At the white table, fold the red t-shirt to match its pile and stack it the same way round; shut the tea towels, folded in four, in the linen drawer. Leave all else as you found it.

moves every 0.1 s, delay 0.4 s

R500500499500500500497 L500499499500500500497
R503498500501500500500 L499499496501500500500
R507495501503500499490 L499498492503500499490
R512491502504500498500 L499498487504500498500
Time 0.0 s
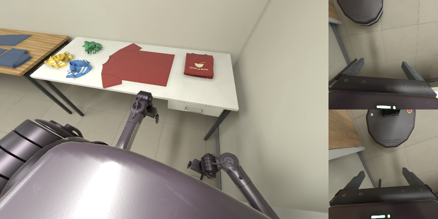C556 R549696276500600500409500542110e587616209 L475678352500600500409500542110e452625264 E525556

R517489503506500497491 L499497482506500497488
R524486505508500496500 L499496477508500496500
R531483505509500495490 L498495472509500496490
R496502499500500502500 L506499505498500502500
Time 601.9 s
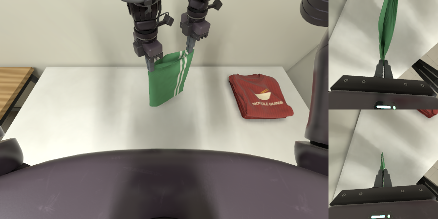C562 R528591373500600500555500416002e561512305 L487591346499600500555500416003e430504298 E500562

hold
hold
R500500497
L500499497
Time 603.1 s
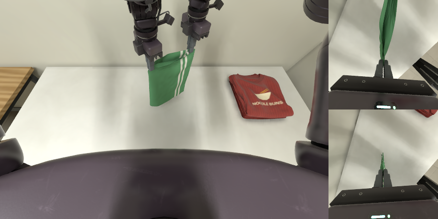C562 R529591373501600499553499415002e561512304 L487591347500600500553500415003e430504298 E500562

B499499499
B496494495
B491487490
R504499496501500501500 B485481485
B480475481
B476469476
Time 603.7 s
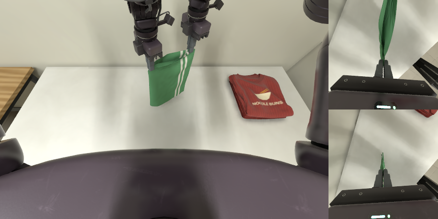C562 R529591373501600499553499415002e561512304 L487591347500600500552500415003e431504298 E500562

B472463472
B469459468
B466456465
B462453462
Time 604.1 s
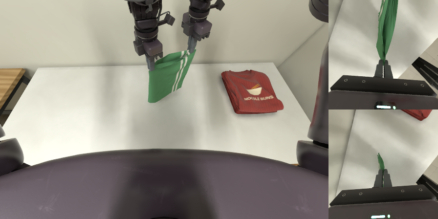C562 R530591373500600500553500415002e564511303 L487591346500600500552500415003e432504297 E500562

B460450460
B458448458
B457446457
B456445457
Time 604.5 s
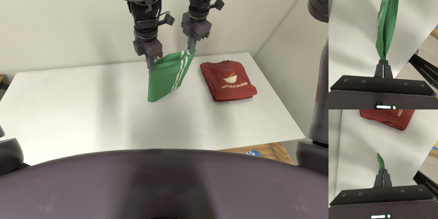C562 R529591373500600500553500415002e562511304 L487591346500600500552500415003e431504298 E500562

B457446457
B458447458
B460449459
B461451461
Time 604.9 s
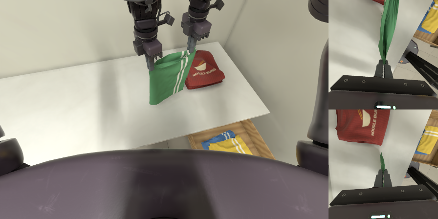C562 R529591373500600500553500415002e562511304 L487591346500600500552500415003e430504298 E500562

B464455464
B467458467
B471462470
B475467474
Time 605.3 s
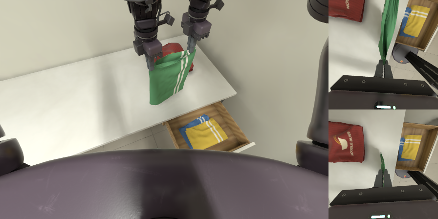C562 R529591373500600500553500415002e561511304 L486591347499600500552500415003e430504298 E500562

B479473479
B483479483
B488485488
B494491493
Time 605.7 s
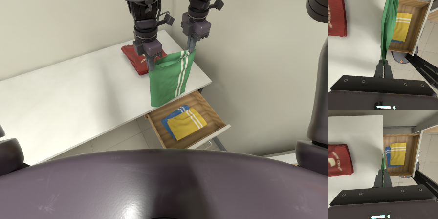C562 R529591373500600500553500415002e561511305 L486591347499600500552500415003e430504299 E500562

hold
R498500500
hold
hold
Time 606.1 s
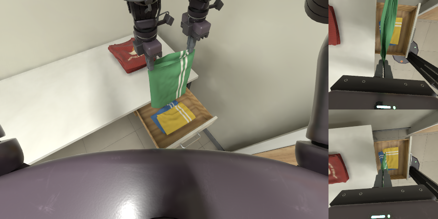C562 R528591374500600500553500415002e560512305 L486591347499600500552500415003e429504299 E500562

hold
hold
hold
hold
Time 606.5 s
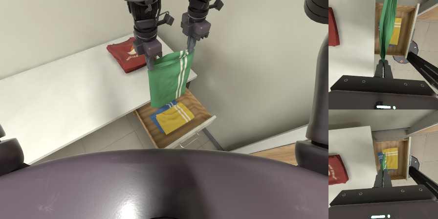C562 R529591373500600500553500415002e561512304 L487591347500600500553500415003e431504298 E500562

hold
hold
R500500498 L500500498
R500504497e496508502 L500504498e503507502
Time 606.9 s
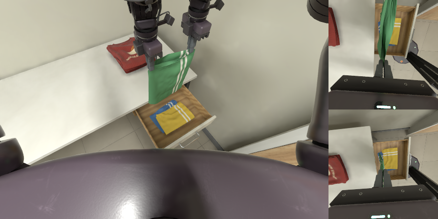C562 R529591373500600500553500415002e562511305 L487591347499600500552500415003e430504299 E500562

R500512497e496516502 L500512498e503515501
R501520498e496523502 L500520499e503521502
R501525499e497526503 L500525499e502524503
R500524499e497525503 L500524499e502524503
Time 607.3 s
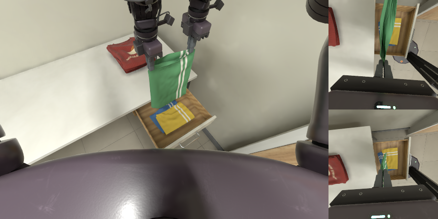C562 R529591373500600500553500415002e562511304 L487591347500600500552500415003e431504298 E500562

R499521498e496523502 L500521499e502522502
R500518498e496522501 L500517498e502520501
R500518497e496522502 L499517498e502521501
R500518498e496522502 L500517498e503520501
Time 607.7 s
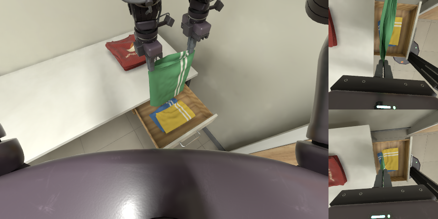C562 R529592373500600500553500415002e562512305 L487593347499600500552500415003e431505299 E500562

R500516498e495521501 L500517499e503519501
R500512498e494519500 L500512499e503518499
hold
hold
